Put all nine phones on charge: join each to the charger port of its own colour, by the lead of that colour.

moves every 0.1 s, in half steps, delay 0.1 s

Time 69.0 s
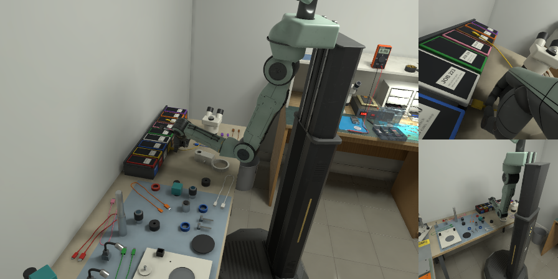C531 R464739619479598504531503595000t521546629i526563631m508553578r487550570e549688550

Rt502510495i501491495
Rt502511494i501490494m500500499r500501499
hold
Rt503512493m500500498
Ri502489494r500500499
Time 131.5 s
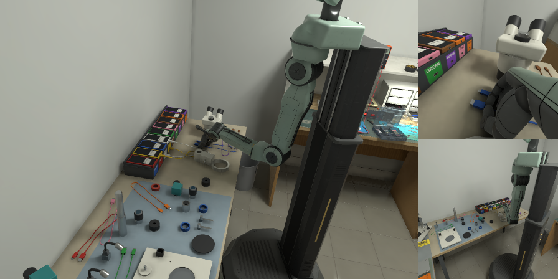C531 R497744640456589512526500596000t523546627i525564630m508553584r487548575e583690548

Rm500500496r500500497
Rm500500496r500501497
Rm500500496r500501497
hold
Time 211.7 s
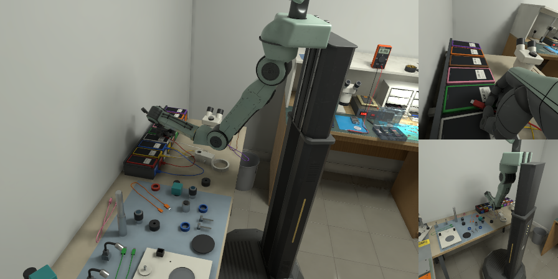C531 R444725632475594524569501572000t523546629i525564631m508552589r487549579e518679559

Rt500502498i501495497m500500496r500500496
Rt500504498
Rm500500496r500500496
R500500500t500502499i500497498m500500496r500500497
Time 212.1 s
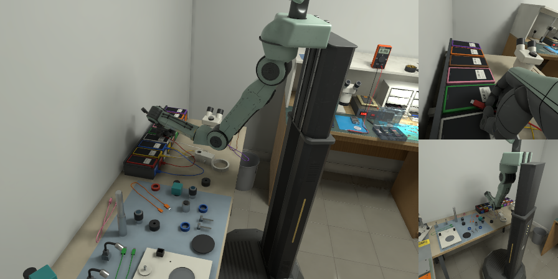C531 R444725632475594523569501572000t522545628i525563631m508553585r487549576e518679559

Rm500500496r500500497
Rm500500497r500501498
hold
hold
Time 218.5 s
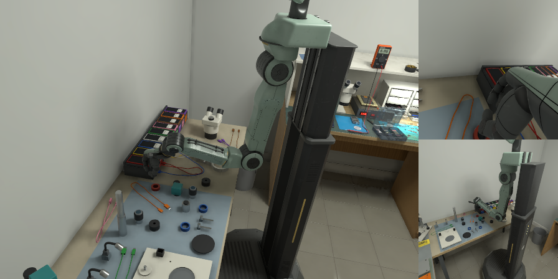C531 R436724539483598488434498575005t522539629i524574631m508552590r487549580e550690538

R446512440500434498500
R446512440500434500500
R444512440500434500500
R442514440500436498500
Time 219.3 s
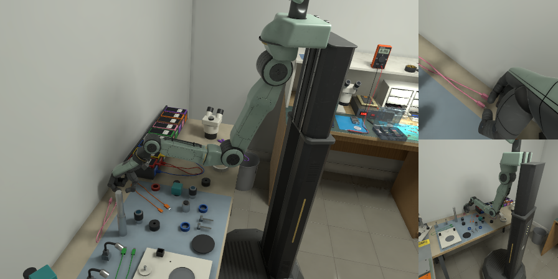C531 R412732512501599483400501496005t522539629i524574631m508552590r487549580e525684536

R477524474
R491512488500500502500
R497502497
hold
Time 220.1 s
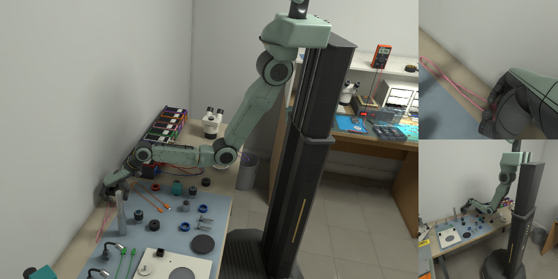C531 R408738507501598482400500493005t522539629i524574631m508552590r487549580e522683535

R498526502500502500500
R500522500
R500520500
hold
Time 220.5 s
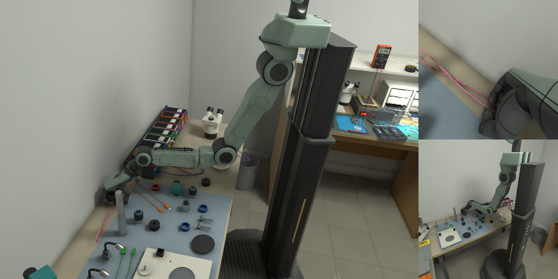C531 R407743508501598482400500495005t522539629i524574630m508552590r487549580e522683535

R504510501
hold
Ri499502501
hold
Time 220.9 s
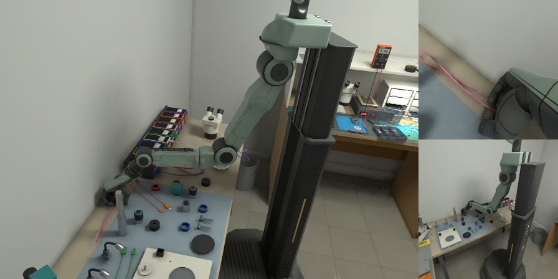C531 R407744508500598482400499495005t522539629i524573630m508552590r487549580e522683535

Ri499502502r500499500
hold
hold
hold
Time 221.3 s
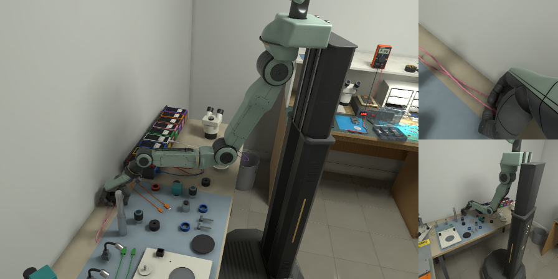C531 R407744508500598482400499495005t522539629i524574630m508552590r487548580e522683535

Rt500503500i500497501
Rt500505500i501495500r500501500
Ri501495500
Rt500504500i500495500
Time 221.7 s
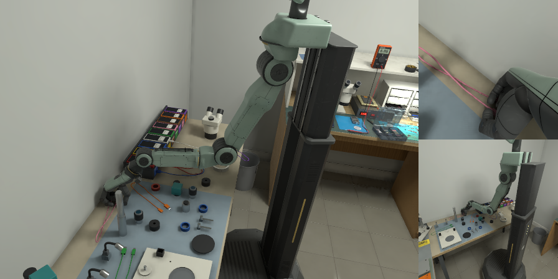C531 R407744508500598482400499495000t522542629i525570630m508552590r487548579e522683535

Rt500503500i500496500
Rt500503500i500495500
Rt500504500i501495500
Rt500504500i501495500
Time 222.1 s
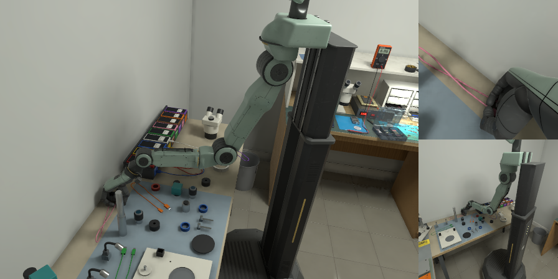C531 R407744508500598482400499495000t522546629i525566631m508552590r487549579e522683535

Rt500501499i500498499m500500499
Rt501504497i501496497m500500497r500500498
Rt501505497i501495497m500499496r500500496
Rm500500496
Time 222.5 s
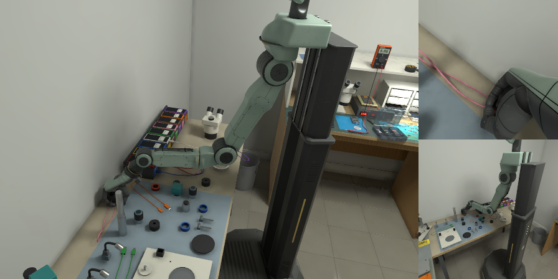C531 R407744508500598482400499495000t522547628i525564631m508552588r487549578e522683535

Rm500500496r500500497
Rt500504498m500500496r500500497
Rm500500497r500500497
Rm500501498r500501497
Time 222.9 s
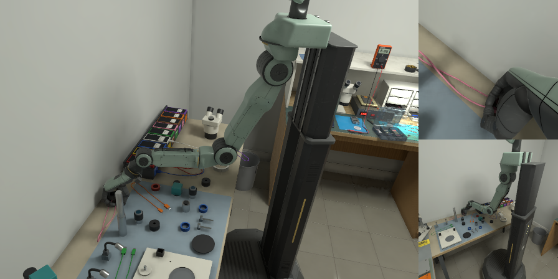C531 R407744508500598482400499495000t522547629i526564631m508552583r487549574e522683535

hold
hold
hold
R504490501
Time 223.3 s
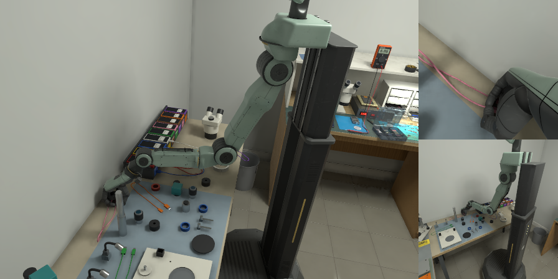C531 R407744508500598482400499495000t522547629i526564631m508553581r487550572e522683535

R508470502
R520442504
R536426506500504500500i500496498m500500499
R546430506500520498500
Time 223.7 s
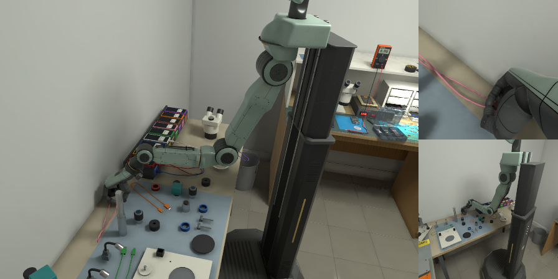C531 R410735508500598482400499495000t522547629i525564631m508553581r487550572e527685535

R546444506500540498500m500500498r500500499
R534470504500552498500
R524492501500558498500
R520500502500562498500
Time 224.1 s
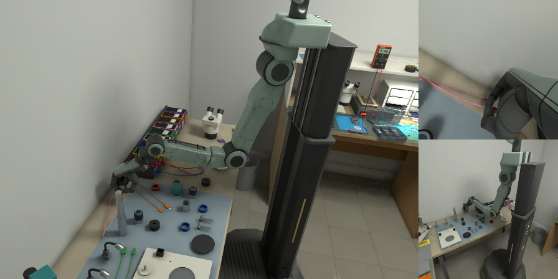C531 R419725510495598483404500526000t522547629i525564631m508553579r487550571e534687533

R520500502500562500500m500500501
R522500501500564500500r500500501
R522500501500568498500
R522500501502572498500m500500501
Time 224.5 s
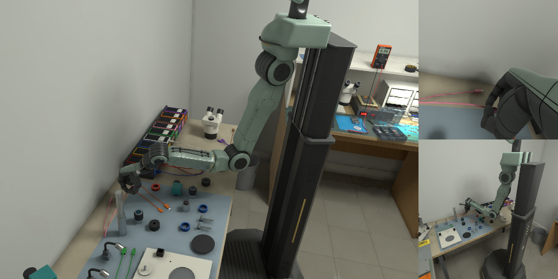C531 R423725510488598486427500568000t522547629i525564631m508553580r487550571e534686529

R522502501502574498500
R520500501500572498500
R520498501500572498500
R522508501500570498500
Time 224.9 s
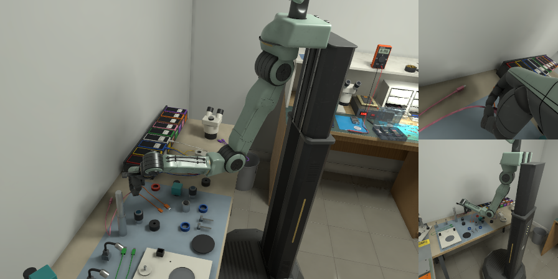C531 R428725511482598494473501596000t522547629i525564631m508553581r487550572e525682522

R518532500500564498500
R515554499501548496500
R506570499500524498500
R502572500
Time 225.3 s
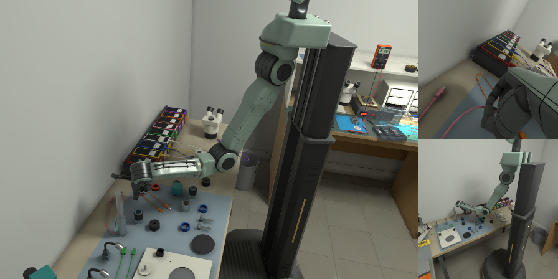C531 R431732511482598502512501599000t522547629i525564631m508553581r487550572e518679518

R502554500
R502530500500500500500
R500512500
Rm500500499
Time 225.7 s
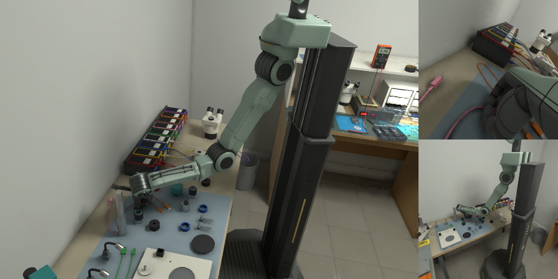C531 R431744511482598503516500599000t522547629i525564631m508553581r487550572e517678517

Rt501503499
hold
Ri501497499m500500501
Rt500499499i500502499m500500503r500499503
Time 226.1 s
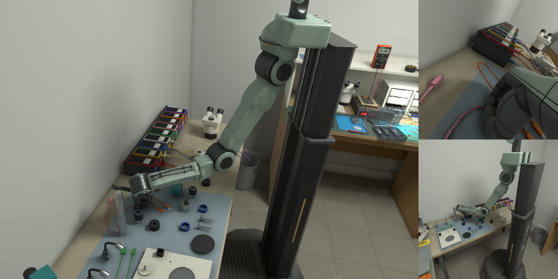C531 R431744511482598502516500599000t522547629i525564631m508553580r487550572e517678517

Rt500494500i499507500r500499506
Rt500492500i499510500m499499508r500499507
Rt500492500i499508500
R500500500t500496500m500499504
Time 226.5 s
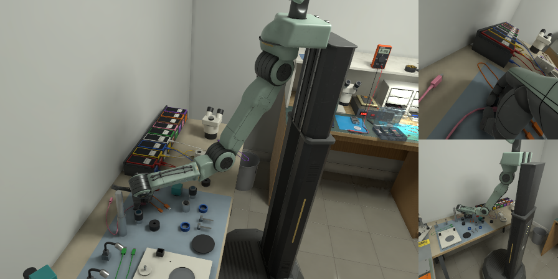C531 R431744511482598502516500599002t522541628i524572631m508552586r487549578e517678517

Rm500501502
hold
hold
hold
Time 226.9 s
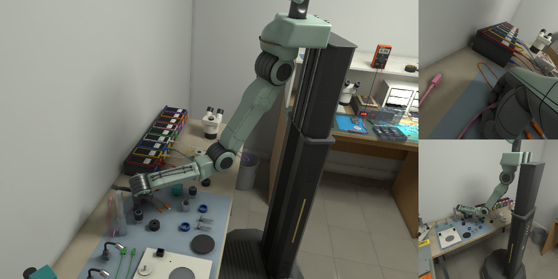C531 R431744511482598502516500599006t522538628i524574630m508553590r487549579e517678517

R500494500
R500476500
R500464500500492500500
R500468500500474500500
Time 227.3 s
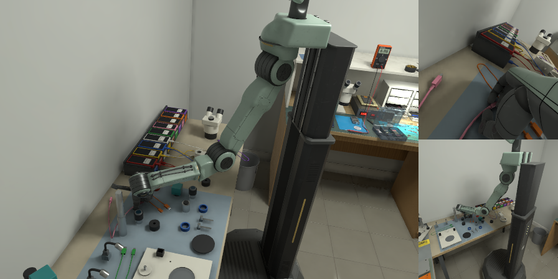C531 R431741511482598502515500599006t522538628i524574630m508553590r487549579e518679518

R502478500500456500500
R500488502500442502500
R500496502499434504500
R500500502499432504500
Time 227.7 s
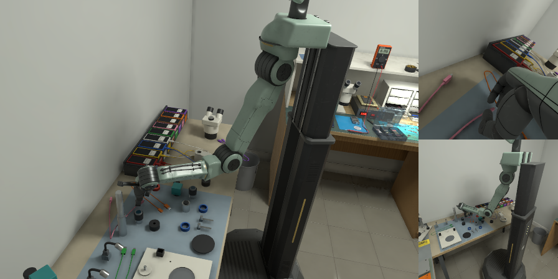C531 R431737511483598495478501598006t522538628i524574630m508553590r487549579e531685525

R500500500499430504500
R498500502499430504500
R498500502497432503500
R498500502498436502500
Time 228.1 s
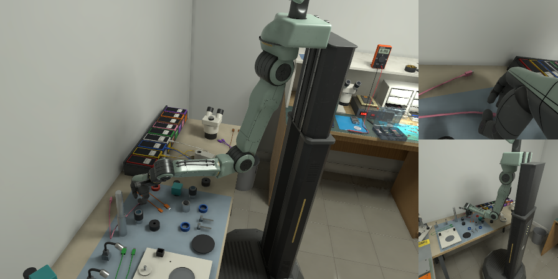C531 R431737511486598486432501573006t522538628i524574630m508553590r487549579e544689533

R498500502498440502500
R498500500497444503500
R498502500498446502500
R498500500498446502500
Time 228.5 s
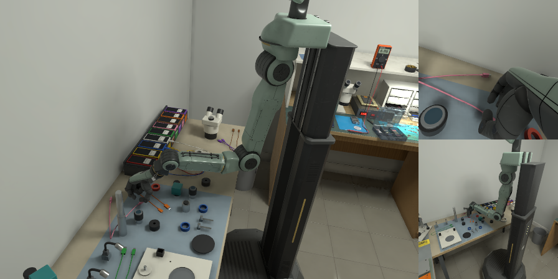C531 R431737511493598481407501536006t522538628i524574630m508553590r487549579e548690537

R498500500498446502500
R496500501498448502500
R496498501496448501500
R496498499496444499500
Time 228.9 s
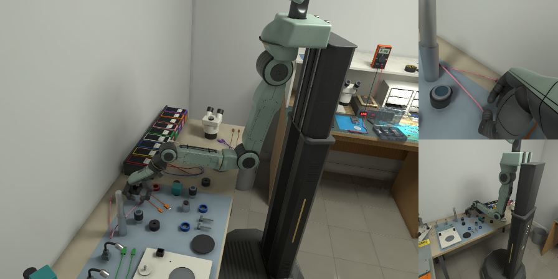C531 R431737510501598478400500495006t522538628i524574630m508553590r487549579e545689538

R498500500498442500500
R496500499498438500500
R497500497498436498500
R497498497498432498500
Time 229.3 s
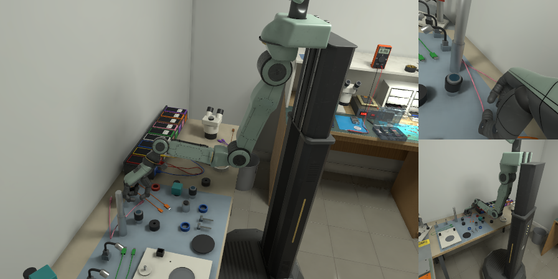C531 R431736510511597479413500452006t522538628i524574630m508553590r487549579e532687540

R497500497498430498500
R497500497498430498500
R499498496498432498500
R499498496500434498500
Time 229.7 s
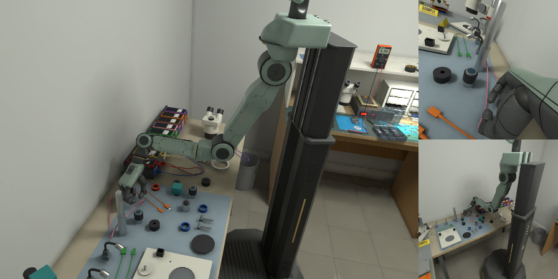C531 R431736510521597487449500414006t522538628i524574630m508553590r487549579e513679542

R499498496500440498500
R498498498500456498500
R498500498500472498500
R500500500500486500500
